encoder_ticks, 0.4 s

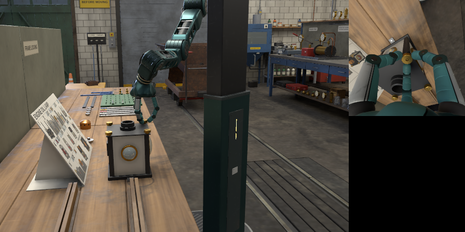R joints -114 49 43 -36 -111 -66, -69 486 186, 0 -1 -100, -99 13 0, 23, tips 0 -20 152, 17 10 151, -17 10 152. Torso joints 827. Base. Camera -1084 1362 517, 68 -70 -23, -72 -69 -1
753,2606,2534,1638,782,1292,23,0,-20,152,17,10,151,-17,10,152,827,0,0,2048

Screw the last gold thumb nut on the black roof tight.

743,2455,2831,1612,986,798,25,0,-20,151,17,10,151,-18,10,151,827,0,0,2048
